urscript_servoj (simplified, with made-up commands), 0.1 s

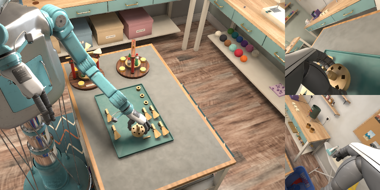R joints 112 29 -68 102 78 -109 73, 440 -115 614, 0 0 -100, 100 -8 0, 96, tips 15 -12 123, 21 106 124, 4 106 125. L joints 6 18 -12 88 -8 -62 48, 450 328 57, 0 0 -100, -86 -52 0, 64, tips 15 -7 124, 24 -86 126, 6 -86 125. Torso joints 558. Base. Camera 966 -324 1208, -42 54 -73, 76 65 4
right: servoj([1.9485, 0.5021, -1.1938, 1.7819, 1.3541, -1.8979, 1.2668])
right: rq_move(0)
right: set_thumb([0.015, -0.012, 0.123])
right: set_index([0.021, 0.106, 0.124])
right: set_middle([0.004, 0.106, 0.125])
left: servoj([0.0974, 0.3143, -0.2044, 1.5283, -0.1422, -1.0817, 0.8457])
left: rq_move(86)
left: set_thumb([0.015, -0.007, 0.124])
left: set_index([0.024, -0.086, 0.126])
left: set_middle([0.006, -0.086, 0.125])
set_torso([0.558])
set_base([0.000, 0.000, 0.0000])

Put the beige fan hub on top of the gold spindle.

left: servoj([0.0248, 0.4354, -0.1254, 1.6337, 0.0023, -1.0894, 0.7677])
left: rq_move(124)
left: set_thumb([0.016, -0.020, 0.124])
left: set_index([0.023, -0.078, 0.125])
left: set_middle([0.006, -0.080, 0.124])
set_base([0.000, 0.000, 0.0002])
